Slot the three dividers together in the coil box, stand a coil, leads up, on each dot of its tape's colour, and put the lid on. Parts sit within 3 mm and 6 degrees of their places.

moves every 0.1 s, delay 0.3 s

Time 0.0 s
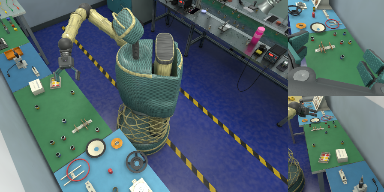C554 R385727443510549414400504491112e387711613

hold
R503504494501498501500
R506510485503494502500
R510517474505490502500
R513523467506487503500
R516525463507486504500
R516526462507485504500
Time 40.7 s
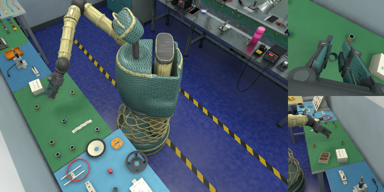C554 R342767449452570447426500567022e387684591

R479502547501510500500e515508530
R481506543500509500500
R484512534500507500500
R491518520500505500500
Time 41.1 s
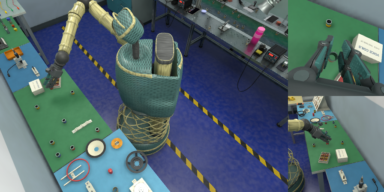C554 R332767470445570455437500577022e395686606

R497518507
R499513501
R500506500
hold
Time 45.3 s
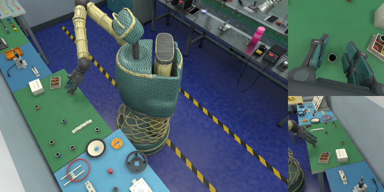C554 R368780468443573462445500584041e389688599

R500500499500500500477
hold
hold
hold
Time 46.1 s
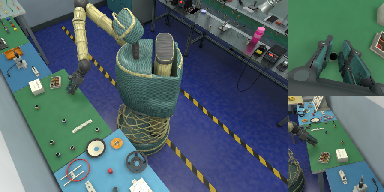C554 R368783468443573462445500584022e388690598

R484464509501496500500
R471473516500492500500
R461486522499489500500e521510539
R456495525499488500500e517516537
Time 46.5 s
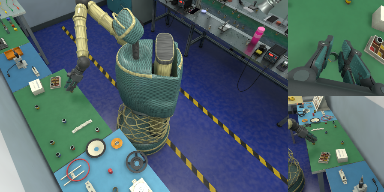C554 R366774468443573462444500583022e393684601

R455499526500488500500e514515530
R455500525501487500500e511514523
R455499525500487500500e507515519
R457500524500488500500e502521517
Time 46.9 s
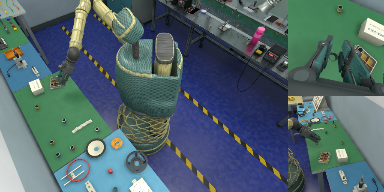C554 R351767477450573454433500574022e403685615

R461501522500490501500
R473506515500493501500
R485510509500495501500
R494510503
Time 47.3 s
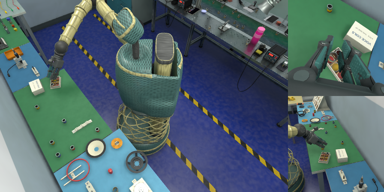C554 R332766488460574446420501560022e406692624

R498506500
hold
hold
R501500500
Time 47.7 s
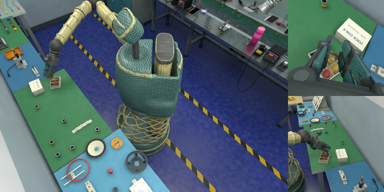C554 R324770492463573442416500554022e405700627

hold
R501502500
R500510499
R500519499
R500523500
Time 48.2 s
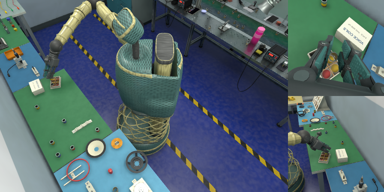C554 R324770492463573442416500554022e405700627

R500522500
R500516500
R500509499500500500510
R501504499500500500507
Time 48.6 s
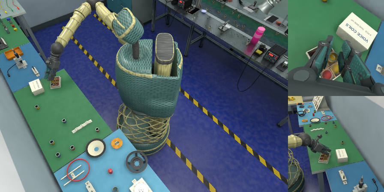C554 R324777492463573442416500554022e403702627

hold
R500500500
hold
hold
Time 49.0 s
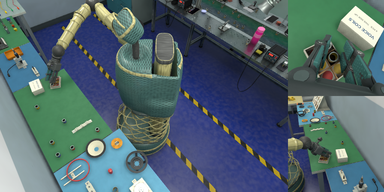C554 R324782492463573442416500554032e402703626

hold
R500489500
R501478499
R506474493
R513479486500499500512
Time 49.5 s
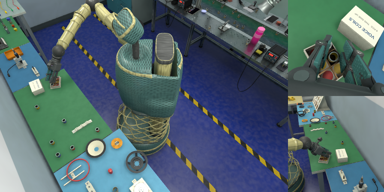C554 R324782492463573442416500554029e402703626

R524488475
R533496467500498500500
R538499462
R539500461500498500500
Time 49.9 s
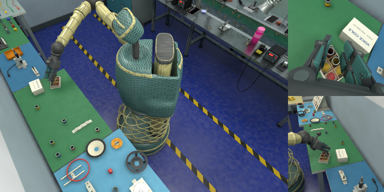C554 R330772487464573442415500553041e403697624

R539500461500497500500
R539500462500497500500e486491474
R538500462500497500500
R538500462
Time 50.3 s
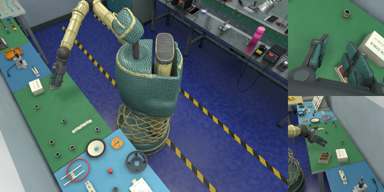C554 R344772472465573441414500551041e400690616

R539500461499498500500
R539500461499497500500
R538499462500497500500
R538499462500497500500
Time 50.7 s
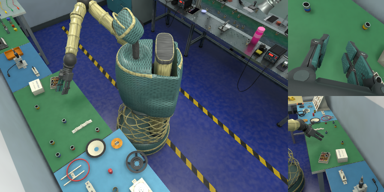C554 R360772456467573440413499548041e394686604

R539500461
R538501462500498500500
R539500462500497500500
R539500461499497500500e486501454
